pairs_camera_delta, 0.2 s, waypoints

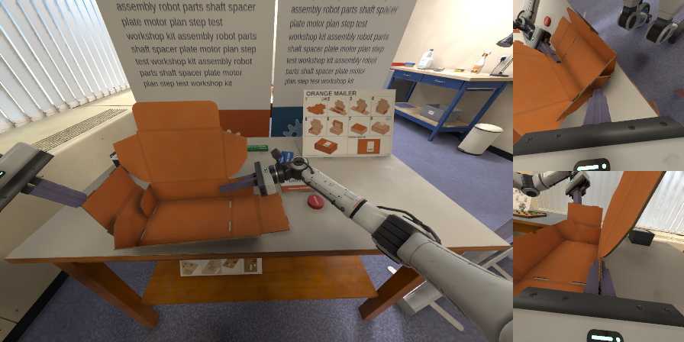R -111 56 572, -97 25 5, -11 -59 80, 2. L -379 85 410, 52 52 68, -38 85 -36, 0. Base. Head -15 36. Camera 1226, 0 -81 -59

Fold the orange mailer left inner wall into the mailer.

R: position x=-1 y=+5 z=+3 rotation rx=+0.0 ry=+0.0 rz=-0.1 grip=-2 | L: position x=+42 y=+19 z=-29 rotation rx=-5.5 ry=-2.1 rz=+2.8 grip=+40 | base forward=+0 left=+0 turn_left=+0.0
